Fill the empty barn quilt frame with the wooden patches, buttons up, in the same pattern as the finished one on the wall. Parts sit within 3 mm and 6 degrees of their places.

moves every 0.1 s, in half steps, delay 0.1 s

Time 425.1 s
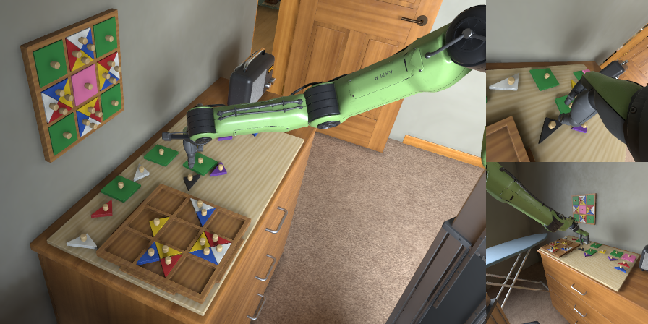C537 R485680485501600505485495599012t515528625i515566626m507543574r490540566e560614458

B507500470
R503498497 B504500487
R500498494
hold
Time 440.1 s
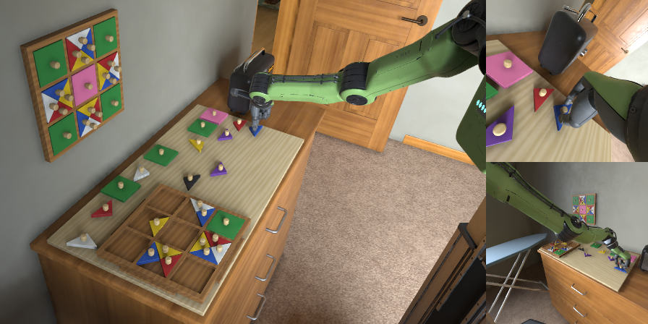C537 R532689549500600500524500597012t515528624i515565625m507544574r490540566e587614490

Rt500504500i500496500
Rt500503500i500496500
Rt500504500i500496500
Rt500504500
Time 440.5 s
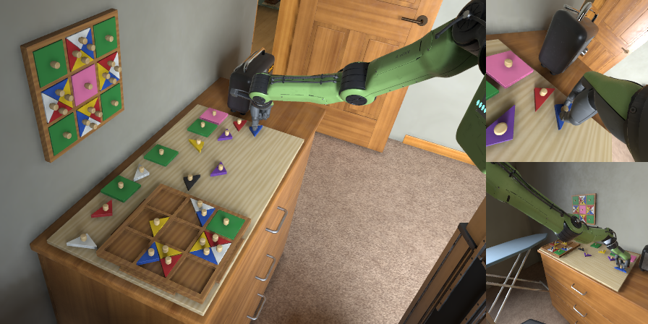C537 R532690549499600500524500597004t515533624i515560625m507544574r490540566e587614490

R500498500t500501499m499500499r500500499
R500488500501500499500m500500498
R499476499503500497500r500500498
R493452490506498494500m500500498
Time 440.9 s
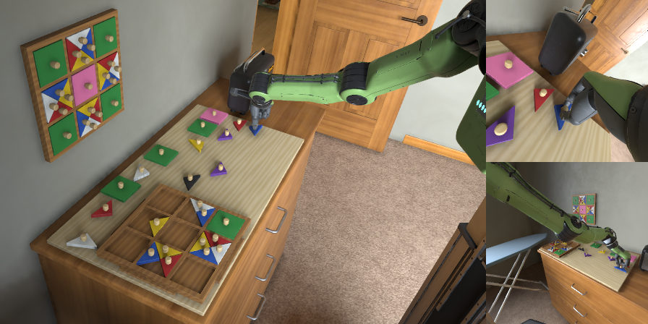C537 R532688549500600501524499597003t515533624i516559626m506544573r490540565e587614490

R485436482504492493500t500503500i500498499
R469450463500480492500
R454476447494470494500
R447494437490466496500
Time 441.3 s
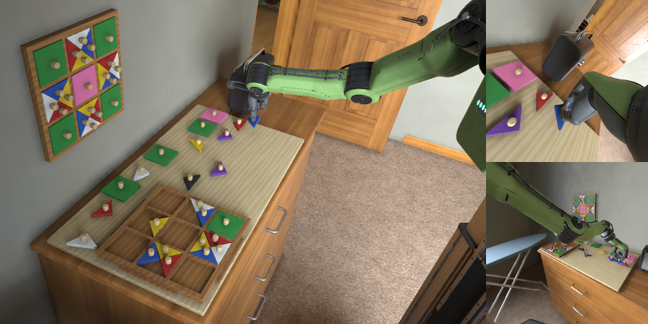C537 R528678544505600502514497599003t515533624i516559625m506544572r490540564e590614492

R445498436492464497500
R448500436492464497500
R450500435493464499500
R448500433493464499500
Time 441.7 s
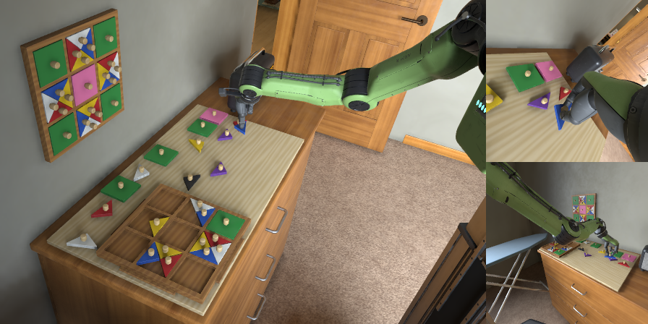C537 R517677531507600498489503599003t515534624i516559625m506544572r490540564e588616488

R450500432494462500500
R448500433496462501500
R451500433496462501500
R452500432496464501500
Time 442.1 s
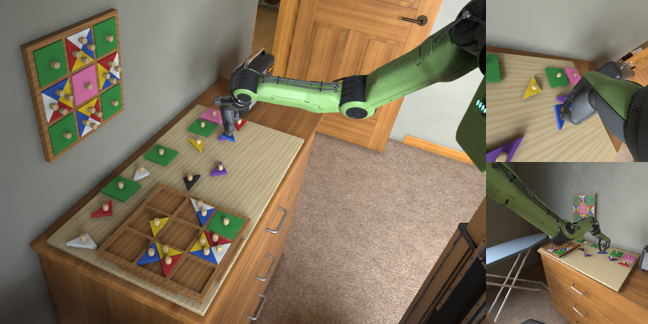C537 R507677517508600496463506593003t515534624i516559625m506544572r490540564e586619483

R452500432497464503500
R452502432499464504500
R452502432499462504500
R455502432500462506500
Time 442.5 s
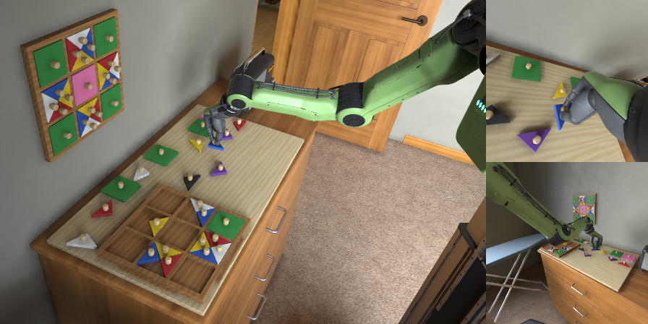C537 R498677503507600496440507580003t515534624i516559625m506544572r490540564e583621476

R455502432500464506500
R457502433501464507500
R461500437503466506500
R468500447503472506500
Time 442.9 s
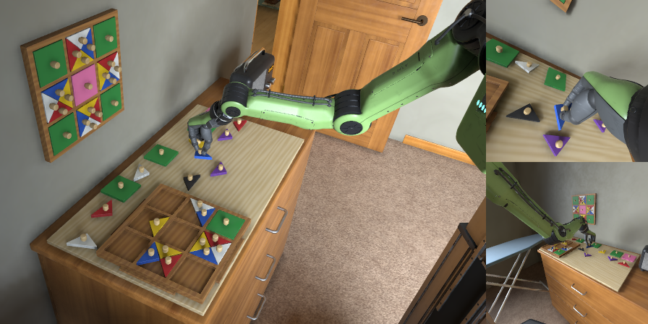C537 R488678490504600499421503562003t515534624i516559625m506544572r490540564e580623470

R473500456503478506500
R482500470501484504500
R489500480500490503500
R494500491
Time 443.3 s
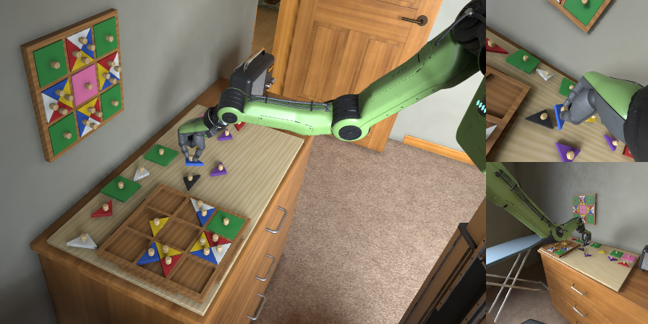C537 R484678482501600501413500550003t515534624i516559625m506544572r490540564e579624465

hold
hold
Rt501502500
R500500500500500500500 B500500501
B500500509
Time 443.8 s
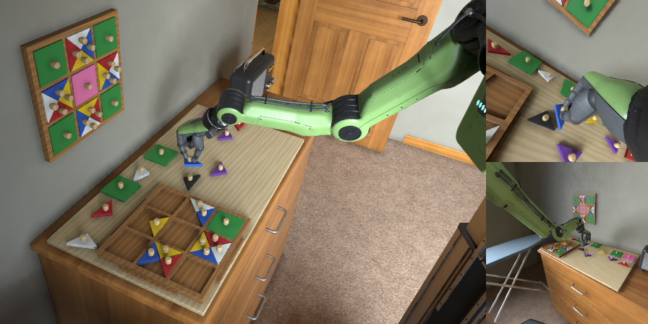C537 R483678482500600501413500549003t515533625i516559625m506544572r490540564e578624464

B500500525
R500498497 B500500544
R499498496 B500500559
R499500496 B500500568
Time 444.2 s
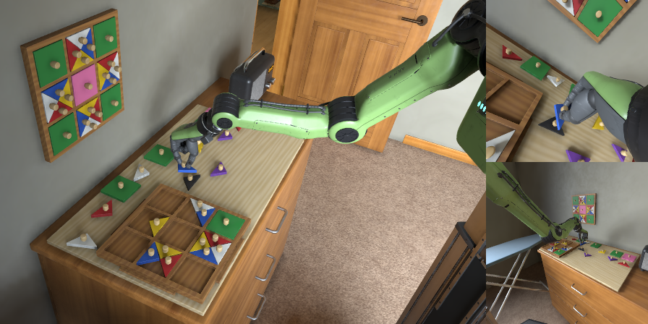C537 R478678472500600501410499544003t515533625i516559625m506544572r490540564e574624460

B500500571
B500500567
R500498500 B500500557
B500500544
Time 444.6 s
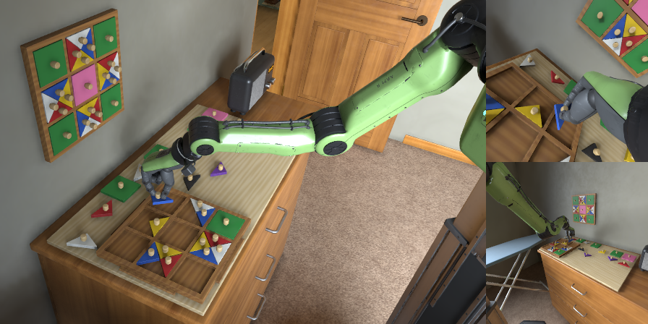C537 R467678438500600501403500525003t515533625i516559625m506544572r490540564e563624446

R501500501 B501500527
hold
R501500504
hold
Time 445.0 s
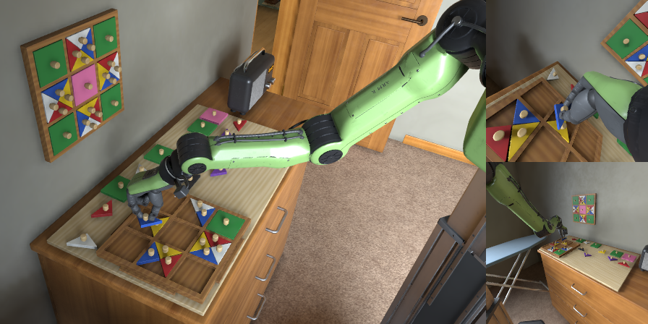C537 R464678423500600501401500517003t515533625i516559625m506544572r490540564e559624439

hold
hold
hold
R501500507
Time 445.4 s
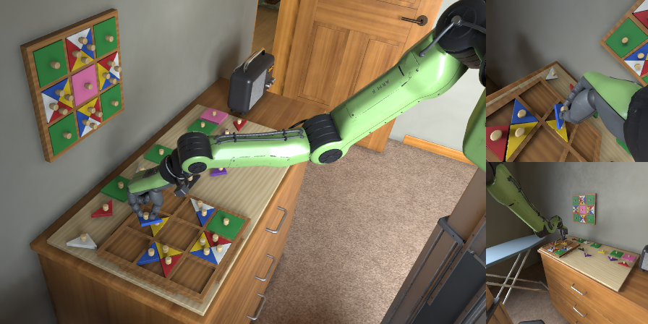C537 R464678424500600501401500517003t515533625i516559625m506544572r490540564e559624439

R504500521503502500500
R508500540504506501500
R511502551506508500500
R510508550506506500500
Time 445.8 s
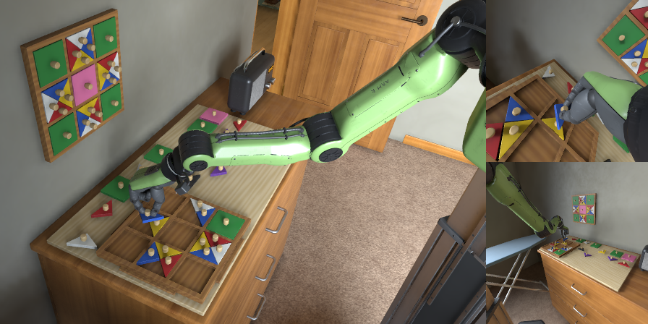C537 R464678428499600503402499519003t515533625i516559625m506544572r490540564e560624442

R507512541504504501500
R505516525503502500500
R503514511
R500508503
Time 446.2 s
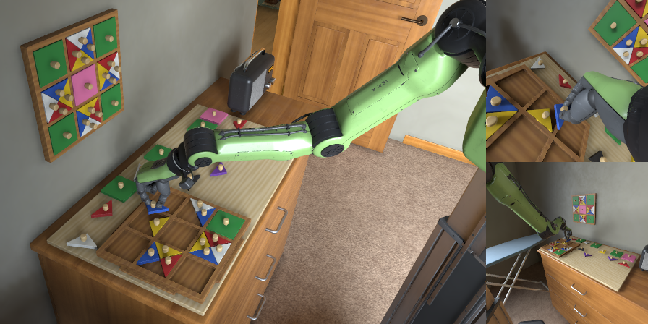C537 R466680436499600506402498522003t515533625i516559625m506544572r490540564e562625447

hold
hold
hold
R500500500
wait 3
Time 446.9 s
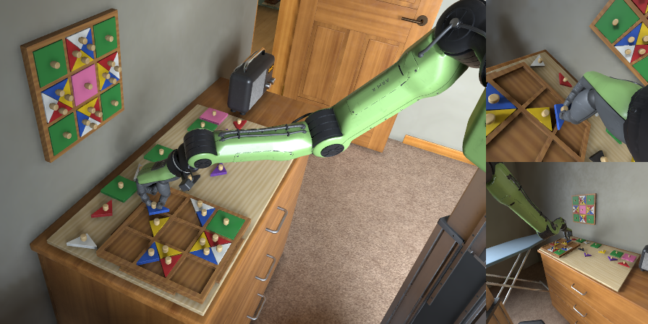C537 R466681437500600506402498522003t515533625i516559625m506544572r490540564e562625446

R499506496500502497500
R497514491499502496500
R496520493499502496500
R500522497
R501518501499500499500
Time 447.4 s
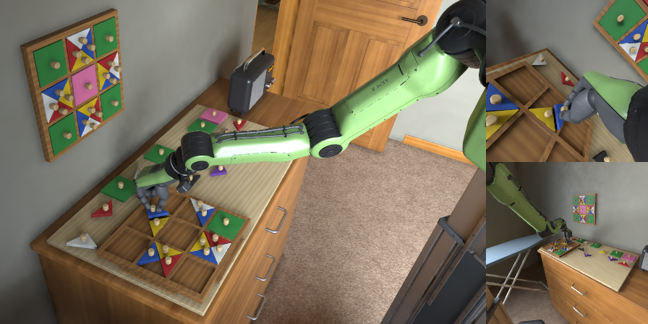C537 R466684436502600505403501523003t515533625i516559625m506544572r490540564e560624444

R504514501
R503510500
hold
R500500500
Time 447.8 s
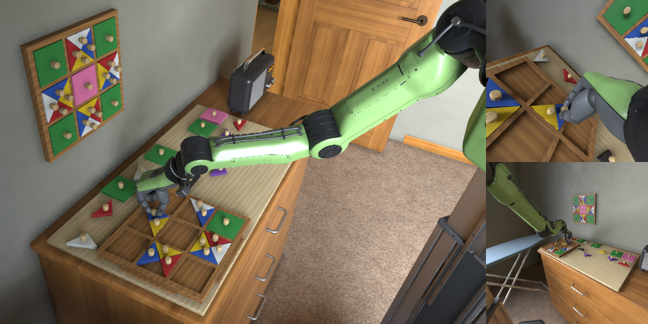C537 R466687436503600505403502523003t515533625i516559625m506544572r490540564e560624444

hold
hold
hold
Rt500502499i500499500
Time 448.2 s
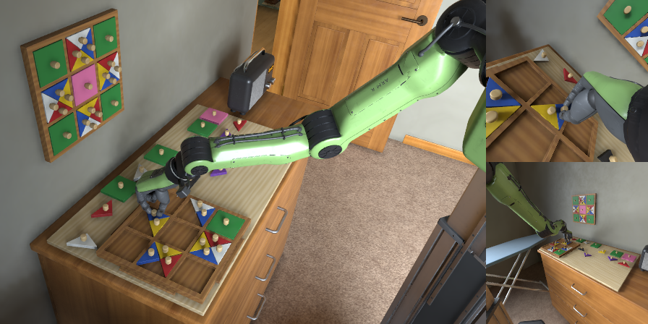C537 R466687436503600505403502523003t515533625i516559625m506544572r490540564e560624444

R500498500t500501500
Rt500499500i500501500
R500496500t500497500i500502500
R500488500t500496500i499504500
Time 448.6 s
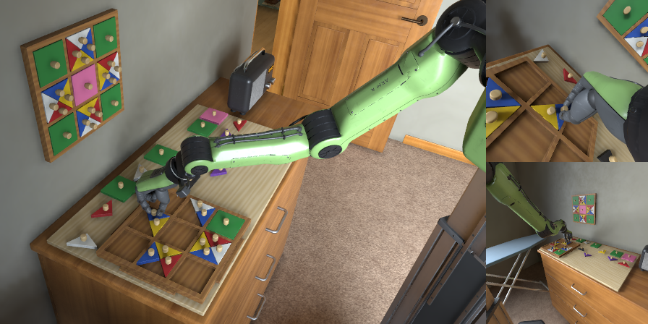C537 R466687436503600505403501523004t515533625i516560626m506544572r490540564e560624444

R500478503501502501500t500495500i499505500
R500468520501510501500t500495500i499505500m500500501r500500501
R498464541500518500500t500497500m500500502r500500502
R498474566499528501500t500499500i500502500
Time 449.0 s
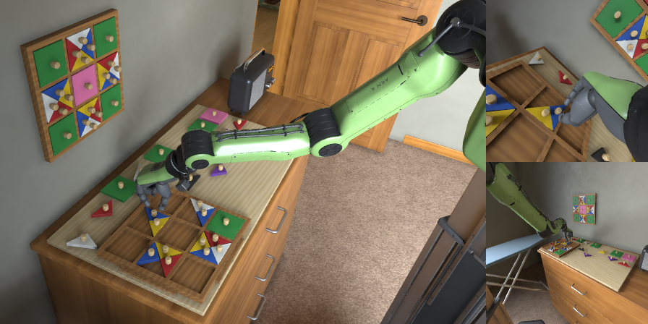C537 R466682438502600505404501527012t515527625i515565626m506544572r490540564e560624446

R498490583499534501500
R499500591497536503500m500500501
R498500586499534504500
R501500575499528504500
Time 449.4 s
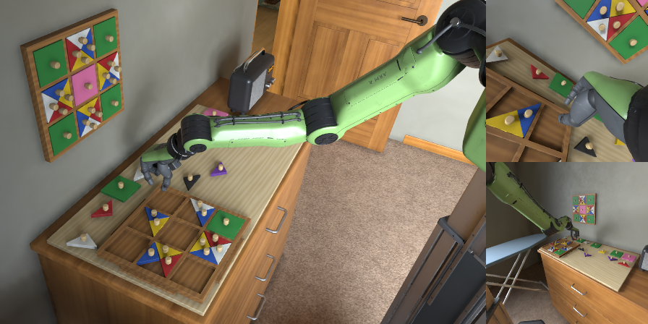C537 R465680457501600503414500551013t515527625i515566626m506544574r490540566e559620454

R501498561500522503500
R503498542500516503500
R501498524500510503500
R501498513
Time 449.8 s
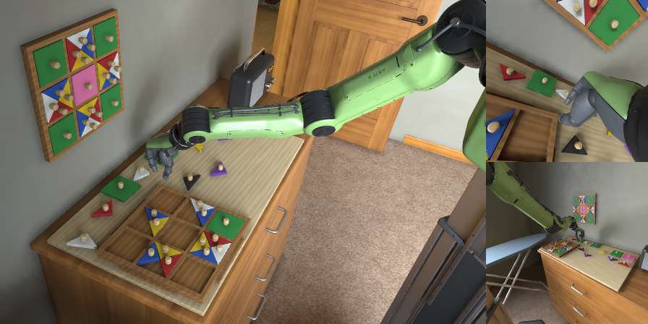C537 R465680466500600502421499561013t515527625i515566626m506544574r490540566e558618457

R501498504
hold
hold
R500500500 B500500499
B503500491
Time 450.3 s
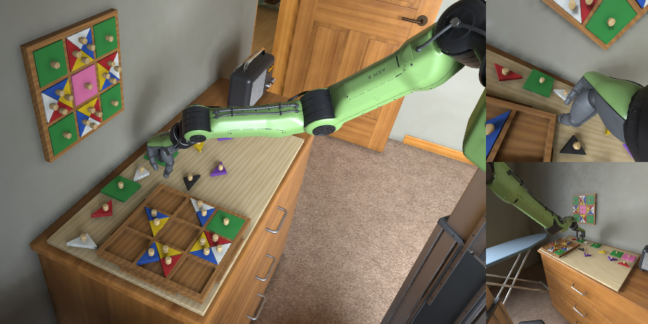C537 R465679467499600502421498562013t515527625i515566626m506544574r490540566e559618458

B508500475
R500500503 B513500456
B517499442
B520499433
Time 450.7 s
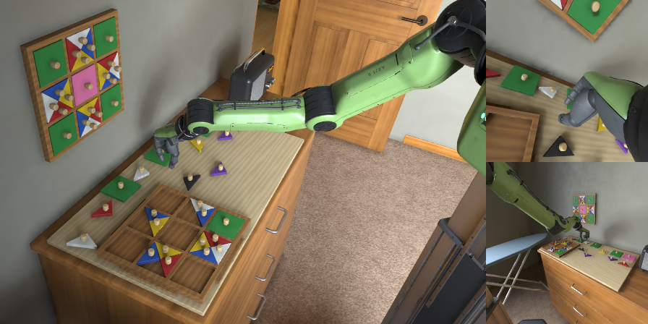C537 R469679480499600502427498568013t515527625i515566626m506544574r490540566e560618462

B521499430
R500500500 B520499433
B518499441
B514499454
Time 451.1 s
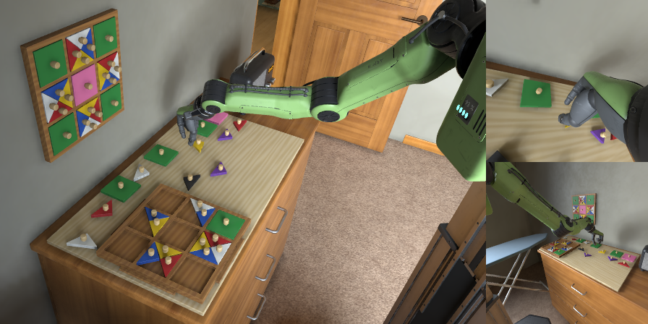C537 R480680509500600502441498581013t515527625i515566626m506544574r490540566e566618474

R501498499 B508500471
R500498497
R500496494
hold
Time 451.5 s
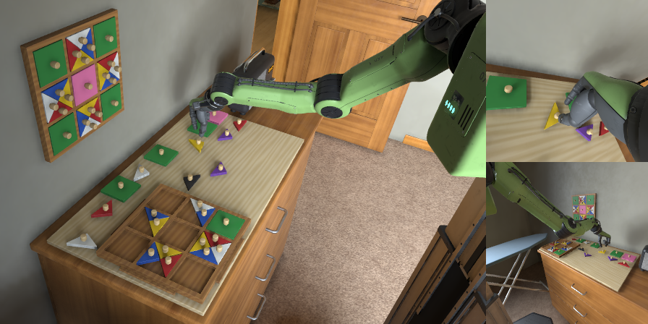C537 R486680519500600502447498585013t515527625i515566626m506544574r490540566e570618479

hold
hold
R501510501
R504520501
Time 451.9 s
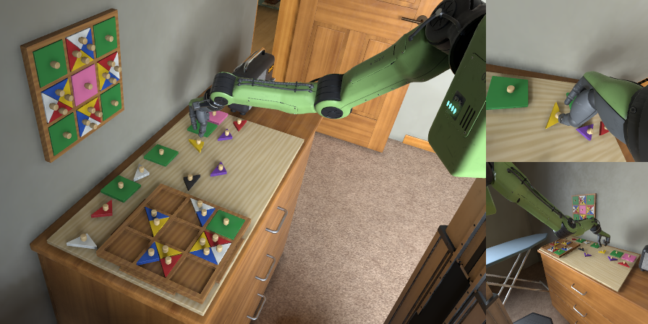C537 R485680519500600502447498585013t515527625i515566626m506544574r490540566e570618478

R504534501497498500500
R504538501
R503534500497498500500
R500522500
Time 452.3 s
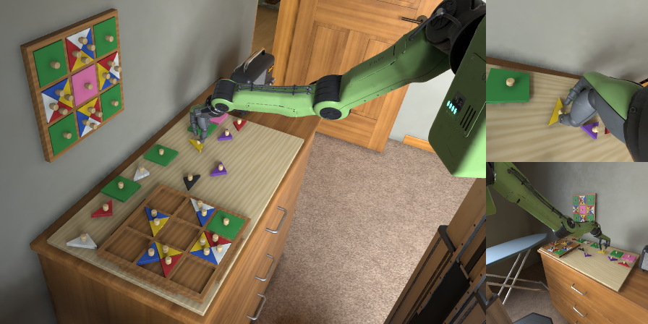C537 R486686519500600501446500584013t515527625i515566626m506544574r490540566e569618477

R497510500
R500502500
hold
hold
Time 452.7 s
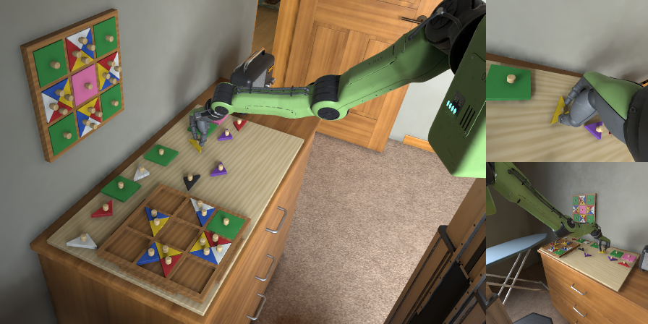C537 R486688519500600500446500584013t515527625i515566626m506544574r490540566e568618476

R500500500
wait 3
R499502501500498500500t500507500i500495500
R500506503
Rt500507500i500494500
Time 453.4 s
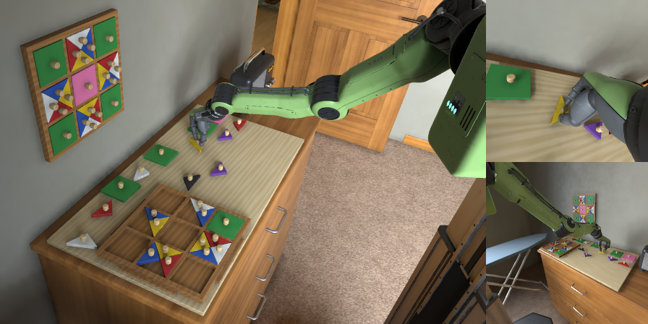C537 R486689519500600500445500584009t515530625i515564626m506544574r490540566e568618476

Rt500506500i501494500
R500500500t500506500i501494500
Rt500503499i500497499
Rm500500499r500500499
